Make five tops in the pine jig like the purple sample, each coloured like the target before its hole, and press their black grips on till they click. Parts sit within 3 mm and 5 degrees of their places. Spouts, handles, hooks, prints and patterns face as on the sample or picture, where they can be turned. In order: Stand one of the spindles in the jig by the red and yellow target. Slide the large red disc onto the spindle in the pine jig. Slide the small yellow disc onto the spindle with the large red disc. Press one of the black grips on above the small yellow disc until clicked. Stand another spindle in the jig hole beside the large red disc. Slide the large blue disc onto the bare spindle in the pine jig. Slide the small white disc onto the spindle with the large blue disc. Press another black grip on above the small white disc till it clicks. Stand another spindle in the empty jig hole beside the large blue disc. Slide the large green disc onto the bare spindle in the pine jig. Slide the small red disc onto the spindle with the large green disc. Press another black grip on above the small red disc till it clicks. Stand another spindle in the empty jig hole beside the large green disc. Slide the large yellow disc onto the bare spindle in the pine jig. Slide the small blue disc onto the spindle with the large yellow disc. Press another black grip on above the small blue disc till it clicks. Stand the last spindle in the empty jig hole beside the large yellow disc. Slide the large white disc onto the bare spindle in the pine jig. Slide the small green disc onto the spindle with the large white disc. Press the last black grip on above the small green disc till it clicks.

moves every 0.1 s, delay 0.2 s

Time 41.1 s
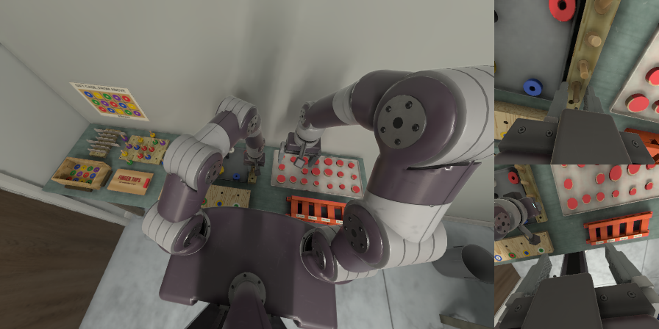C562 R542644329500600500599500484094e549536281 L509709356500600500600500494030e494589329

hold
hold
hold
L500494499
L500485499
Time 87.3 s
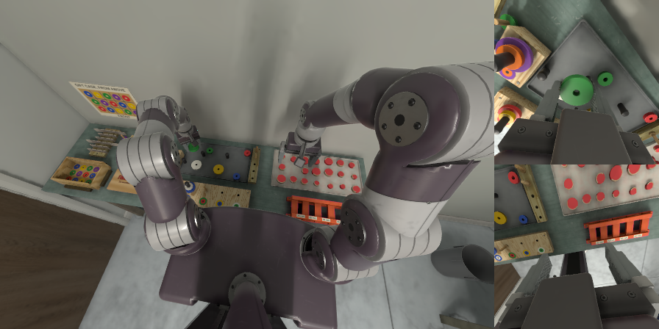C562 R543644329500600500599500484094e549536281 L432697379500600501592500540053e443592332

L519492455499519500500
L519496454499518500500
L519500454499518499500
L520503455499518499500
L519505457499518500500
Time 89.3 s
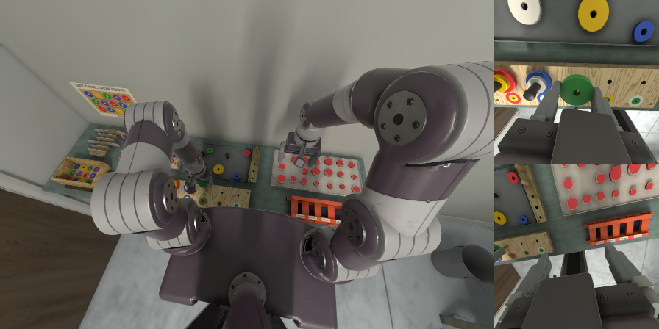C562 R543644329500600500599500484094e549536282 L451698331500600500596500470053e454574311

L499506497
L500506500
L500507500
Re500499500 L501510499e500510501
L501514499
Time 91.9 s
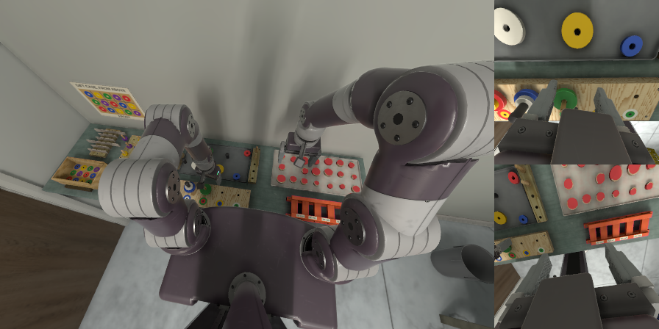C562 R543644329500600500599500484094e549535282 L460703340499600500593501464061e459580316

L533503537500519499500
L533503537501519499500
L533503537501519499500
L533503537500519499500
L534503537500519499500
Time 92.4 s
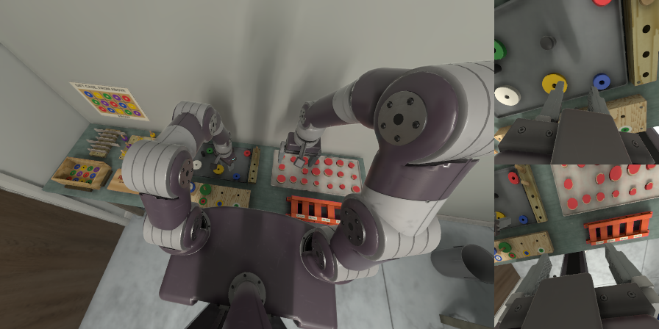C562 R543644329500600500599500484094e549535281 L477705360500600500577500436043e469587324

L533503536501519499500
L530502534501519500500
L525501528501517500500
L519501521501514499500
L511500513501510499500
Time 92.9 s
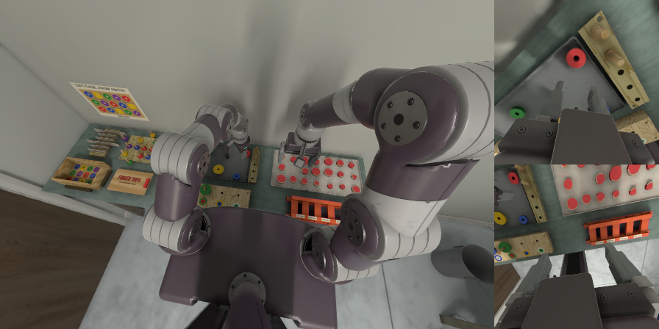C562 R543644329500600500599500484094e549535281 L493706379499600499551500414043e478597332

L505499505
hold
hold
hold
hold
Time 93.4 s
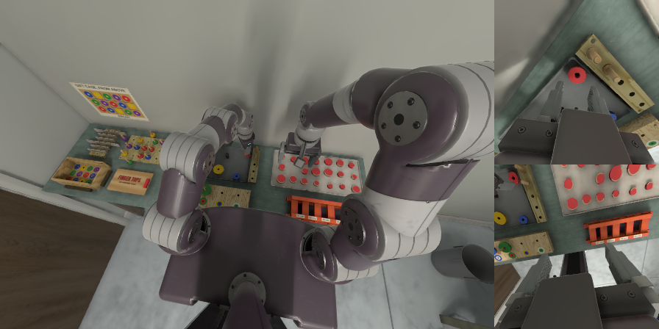C562 R543644329500600500599500484094e549535281 L498707383500600500541500409043e481602335

hold
L499500500
hold
L499499499
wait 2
L500509499
L500519500
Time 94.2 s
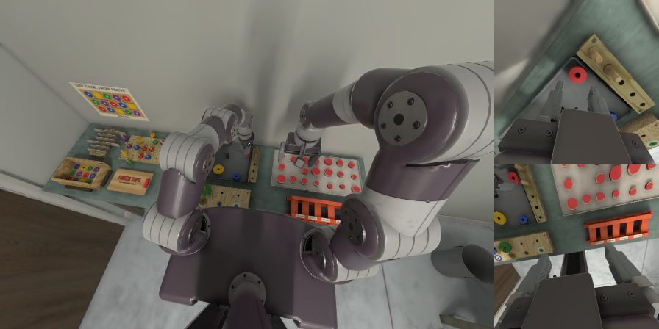C562 R543644329500600500599500484094e549535281 L497707383500600500541500409043e481602335

L500524500
L499523500
L499517499
L500509499
hold
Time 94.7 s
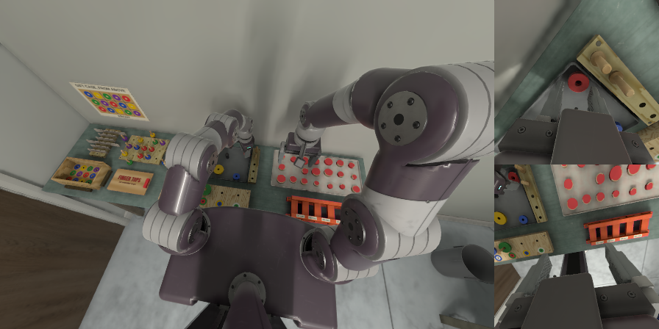C562 R543644329500600500599500484094e549535281 L497716384500600500541500409043e481610336

hold
L500499499
hold
L500499499500500500460
L500499499500500500460
L500499499500500500460
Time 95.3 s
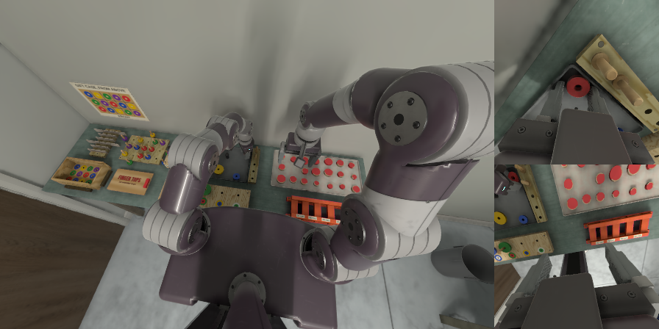C562 R543644329500600500599500484094e549535281 L497719384500600500541500409043e482612336

L499499499500500500490
L499498499500500500490
L499490498500500500490
L496480495
L488472485500498500500
Re500500501 L478470473500496500500e487462485
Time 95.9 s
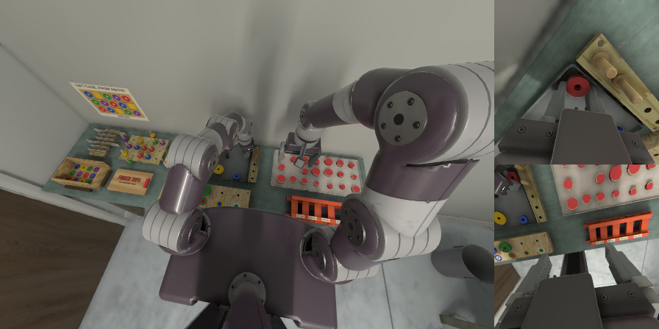C562 R543644329500600500599500484094e549535281 L497717383500600500541500409035e481611336

L470473465499494500500
L465479460499493500500
L463484458499492501500
L463487456499492501500
L463489456499492501500
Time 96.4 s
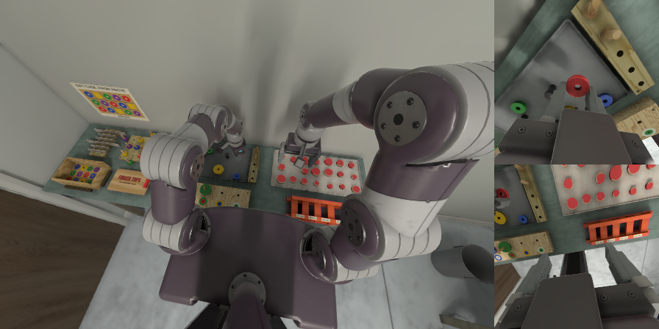C562 R543644329500600500599500484094e549536282 L484703368501600501549500413035e472588326

L462491455499492500500
L462492455499491500500
L463494456499491501500
L465495458499492501500
L468496462499492501500e481491481
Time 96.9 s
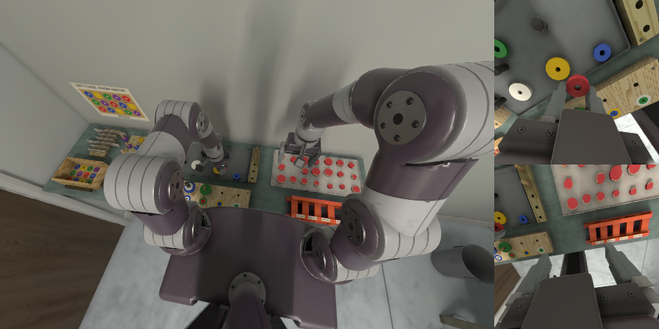C562 R543644329500600500599500484094e549536282 L466699348501600501561500421035e463578317

L475498470499493501500
L482499478499495501500
L491499488
L497499495
L500499499500500500500
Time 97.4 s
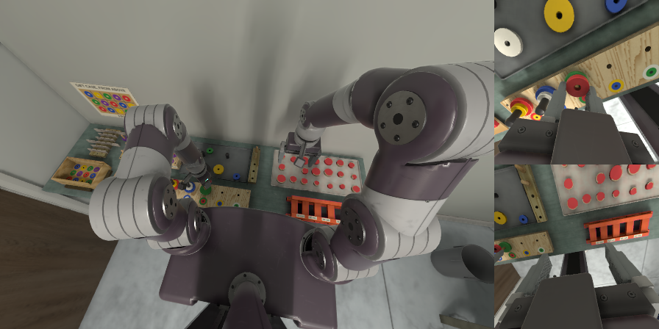C562 R543644329500600500599500484094e549536282 L451697330500600500571500429035e454573308

hold
hold
L497502496
L495504492
L494505492
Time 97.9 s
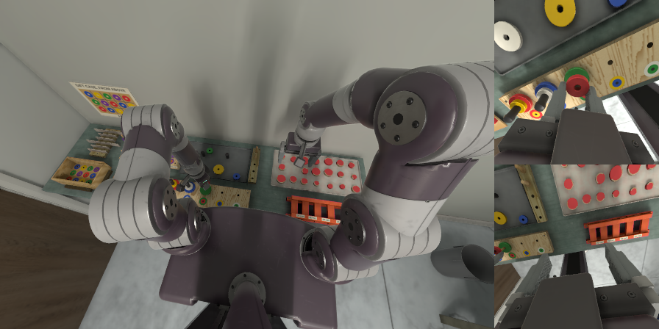C562 R543644329500600500599500484094e549536282 L450697330500600500571500429035e453574308

L495505493
L497506495
L499506498
L500506500
L501507500
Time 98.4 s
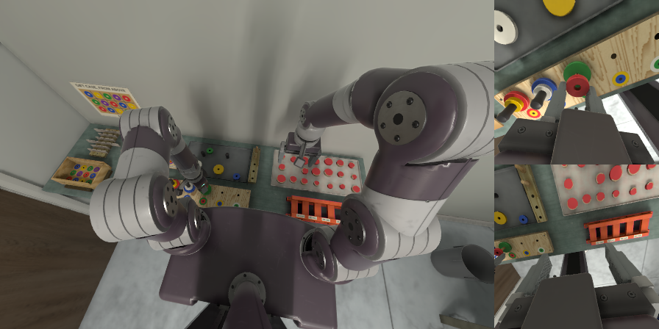C562 R543644329500600500599500484094e549536282 L448700327500600500571500429035e452576308

L500511499
L500515499
L500514499
L501510499
L500505499
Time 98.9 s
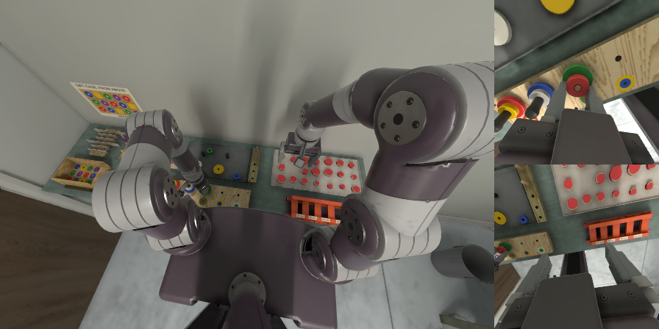C562 R543644329500600500599500484094e549536282 L448706327500600500571500429035e451581311

hold
hold
hold
L500500499500500500512
hold
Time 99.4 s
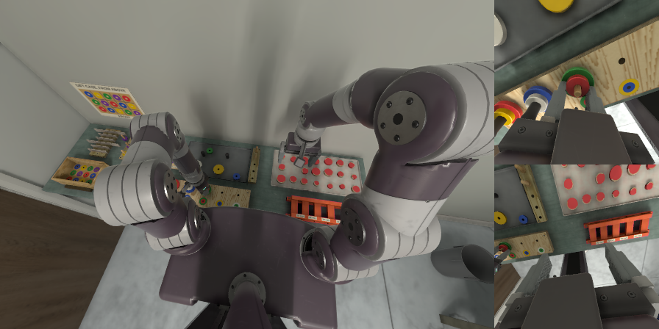C562 R543644329500600500599500484094e549536282 L448709327500600500571500430035e451583312

hold
hold
L500498499
L501489500
L503480504500499500500
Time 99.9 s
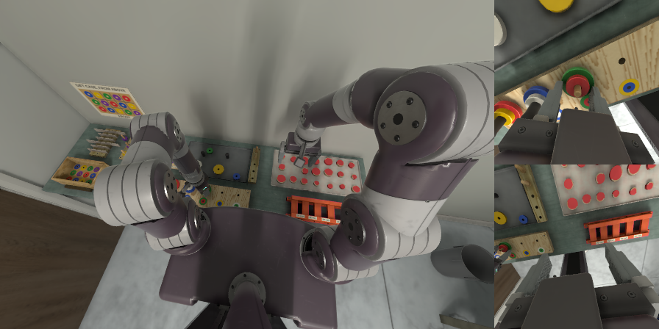C562 R543644329500600500599500484094e549536282 L448708327500600500571500430047e451583312

L509478517500497500500
L515483531500495500489
L521491542499493500500
L523498547500491500500
L524502549500491500500
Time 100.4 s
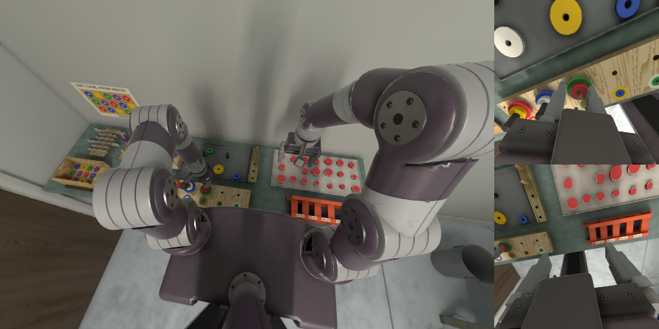C562 R543644329500600500599500484094e549536282 L452700336500600500575500433036e454577313

L524504548500491499500
L524506547501490499500
L523508547501490500500
L522508544501490500500
L520509540501491499500
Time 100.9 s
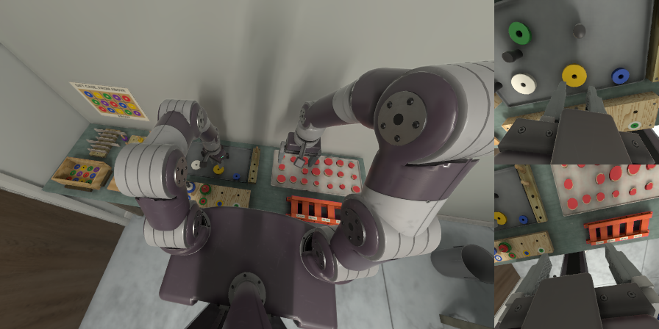C562 R543644329500600500599500484094e549535281 L465702362500600499585500447036e462584324

L516508532501492499500
L511506522501494500500
L505502511501496500500
hold
hold
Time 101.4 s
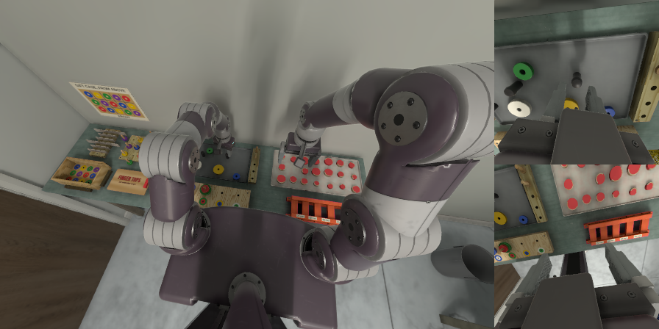C562 R543644329500600500599500484094e549535281 L473707378499600499592500460036e467596333

hold
L500507500
L500514501
L500517500
L500517499
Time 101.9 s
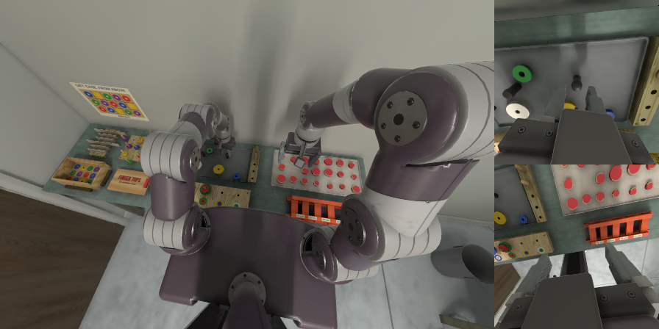C562 R543644329500600500599500484094e549535281 L473709379500600500592500461036e467597334

L500512499
L500507499
L500503499
hold
hold
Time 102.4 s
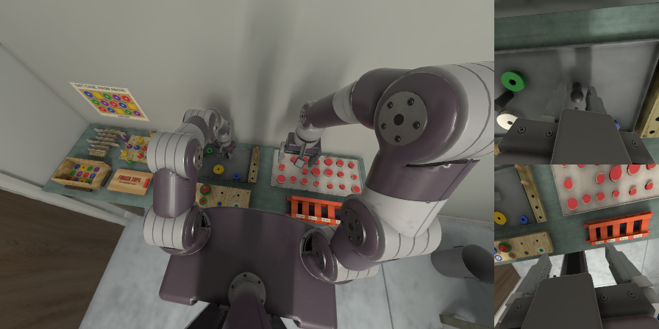C562 R543644329500600500599500484094e549535281 L473716379500600500592500461036e468604335

L500499499500500500464
hold
hold
hold
L500497499
L500490498
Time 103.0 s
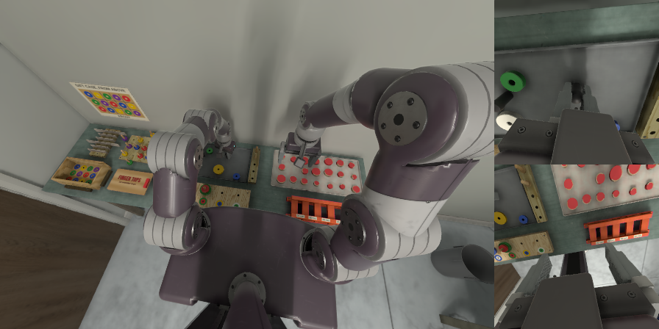C562 R543644329500600500599500484094e549535281 L473716379500600500592500461020e468604336

L499481495
L494474486
L489469475
L484472465500500500500
L481477458
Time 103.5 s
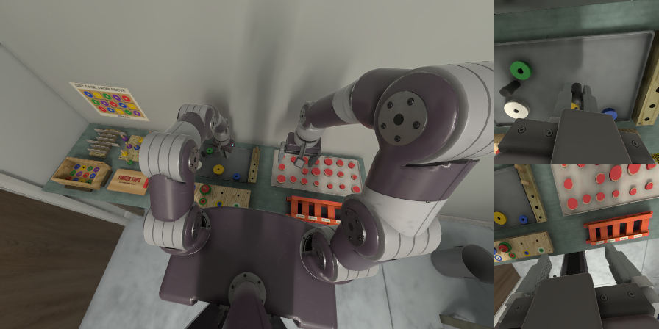C562 R543644329500600500599500484094e549535281 L470706374500600501592500461020e466593331

L479482454
L479486453e488477473
L479489452
L479491452
L480494455
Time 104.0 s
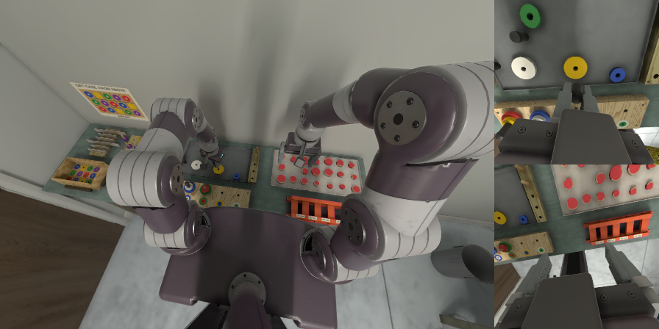C562 R543644329500600500599500484094e549536282 L460697351500600501592500461020e460578317

L482495458
L486497467
L490498476
L494499487
hold
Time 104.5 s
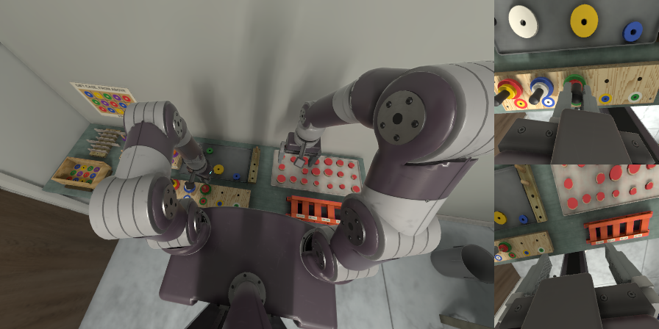C562 R543644329500600500599500484094e549536282 L452695334500600501592500461020e455572309

hold
hold
L498503495
L497507491
L498508492
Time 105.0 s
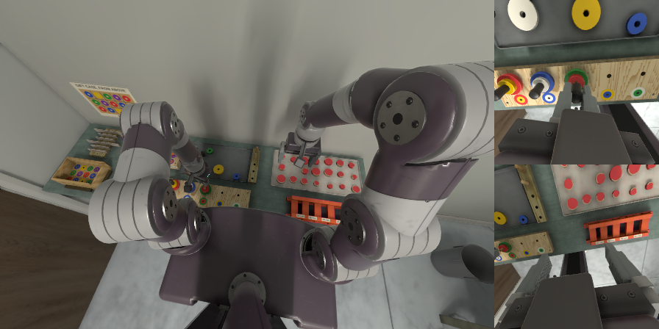C562 R543644329500600500599500484094e549536282 L451695331500600500592500460020e454572308

L499507496
L500506499
L500507499
L500509499
L500511499e498509510
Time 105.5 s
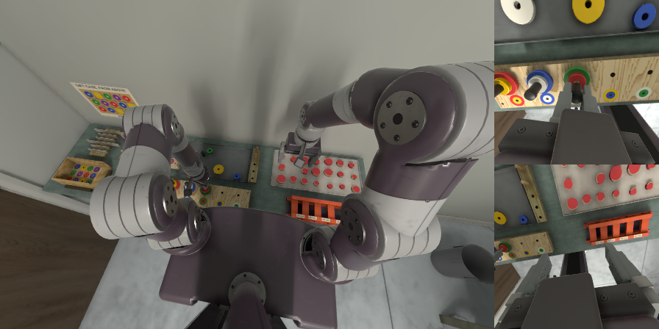C562 R543644329500600500599500484094e549536282 L450699329500600500592500461020e453575309

L501511499e498509511
L500510499
L500510499
L500510499
L500509499
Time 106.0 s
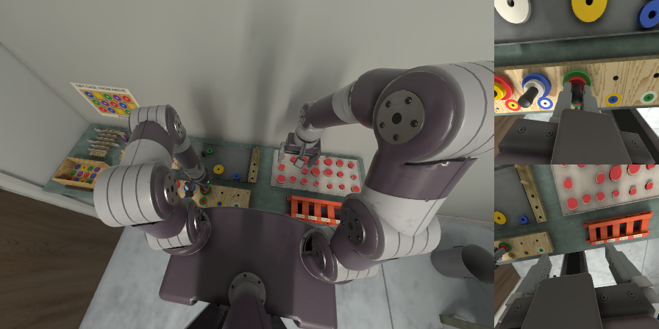C562 R543645329500600500599500484094e548536283 L450704329500600500592500460020e452578314

hold
hold
hold
L500502499
L500499499
L500496499
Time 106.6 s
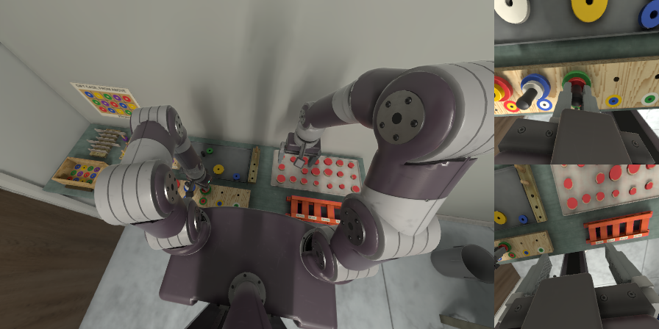C562 R543645329500600500599500484094e548536283 L450704330500600501592500460020e452579314

L500494499
hold
hold
hold
hold
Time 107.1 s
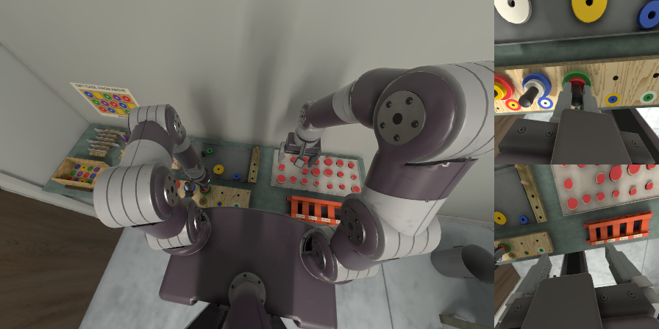C562 R543644329500600500599500484094e549536282 L450703329500600500592500460020e453578313

L500502499
L500504499
hold
L500501499500500500516
hold
hold
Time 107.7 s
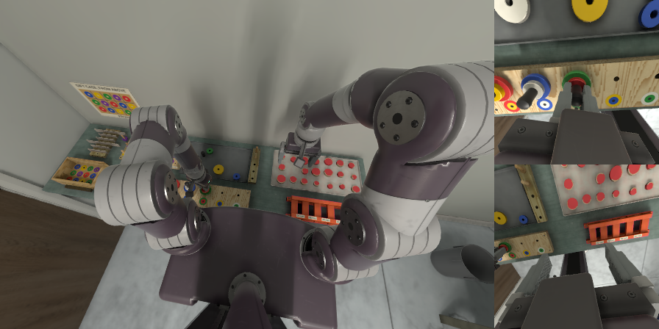C562 R543645329500600500599500484094e549536282 L450704329500600500592500460020e453579313

hold
L501498499
L501490499
L501481500
L504470502
L509464506
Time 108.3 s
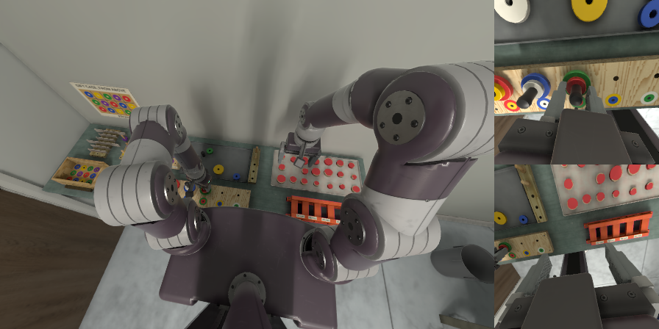C562 R543645329500600500599500484094e549536282 L450703329500600500592500460036e453578313

L520467515
L531475523500500500494
L538486528
L540495531
L541502531
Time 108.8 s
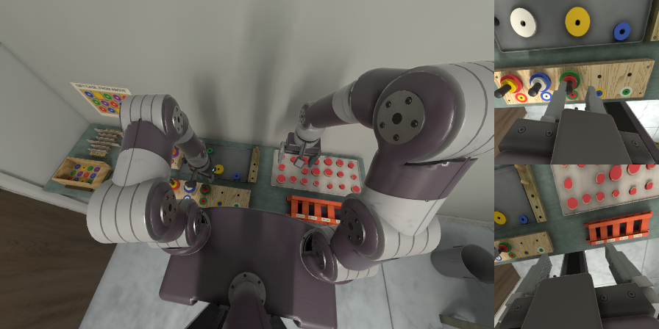C562 R543645329500600500599500484094e549536282 L458687335499600501592501461030e459566308

L541506531
L541509530
L540511530
L540512530
L540513530
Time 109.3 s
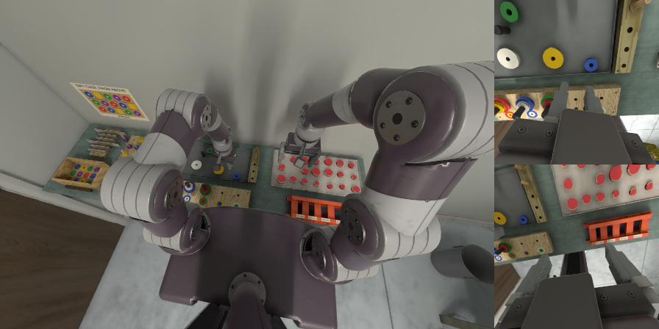C562 R543645329500600500599500484094e549536282 L479688351499600500592501461030e471572316

L539514529
L539515529
L537515527
L534514524
L526510519
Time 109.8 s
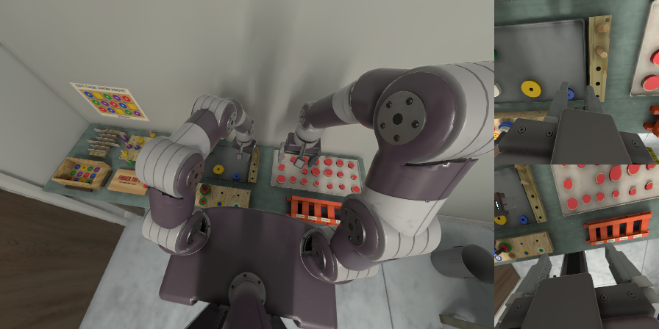C562 R543645329500600500599500484094e548536282 L499696367499600500592501461030e482585326

L519506514
L510503507
hold
hold
hold
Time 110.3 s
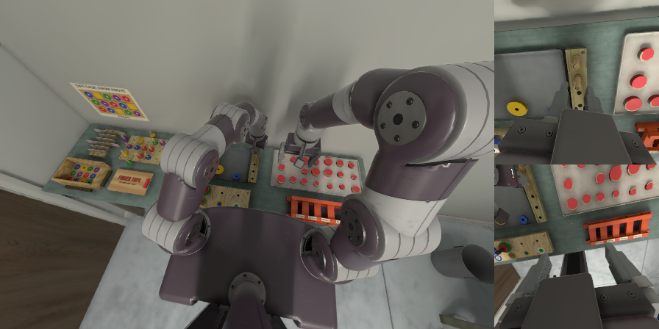C562 R542645329500600500599500484094e548536281 L511700376500600500592500461030e489595330

L500507498
L500514497
L500517497
L500516499
L500512500
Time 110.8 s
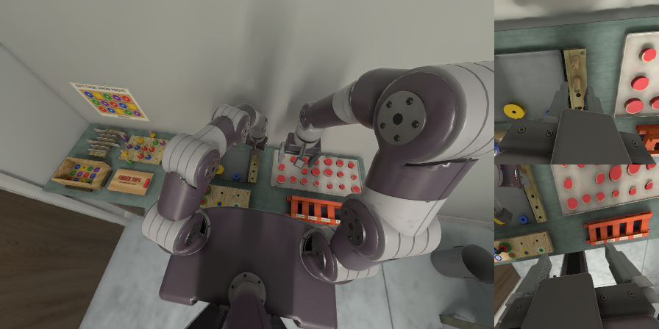C562 R543645329500600500599500484094e548536282 L512704376500600500592500461030e489598331

L499507499
L499503499
hold
L500499499
hold
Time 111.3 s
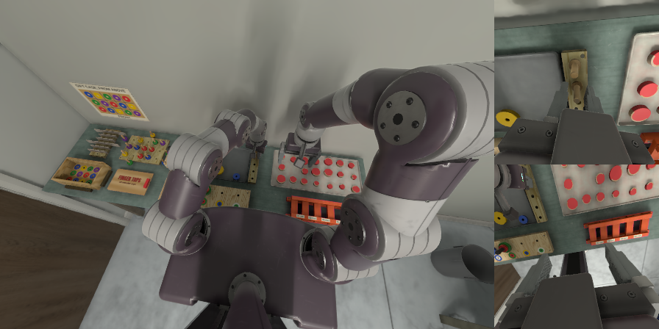C562 R542645329500600500599500484094e548536281 L512709376500600500592500461030e490602332

L500499499500500500470
hold
hold
hold
L499498499
L499490499
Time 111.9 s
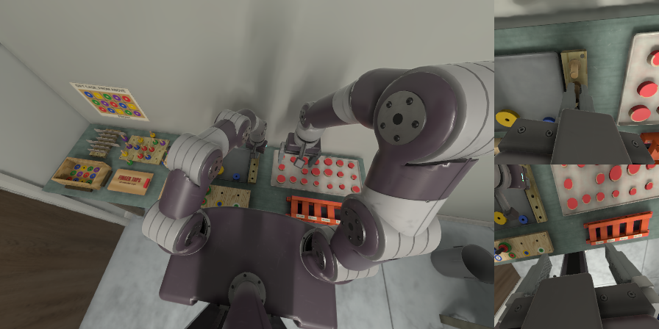C562 R543645329500600500599500484094e548536281 L512709376500600500592500461009e490602332

L498482497
L491477489
L483477479
L474482470
L469489464e483475482
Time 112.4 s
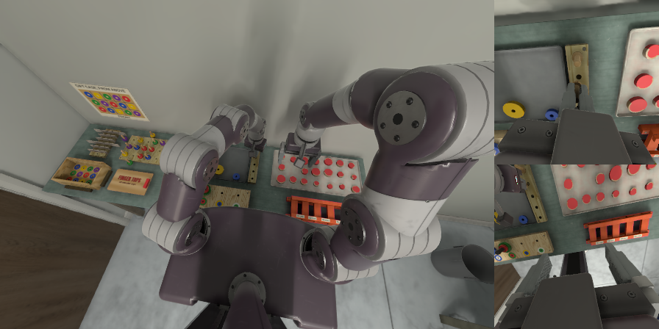C562 R542645329500600500599500484094e548536281 L509702373500600501592500461009e489596330

L466494461
L466496460
L466498460
L467499461
L466500461
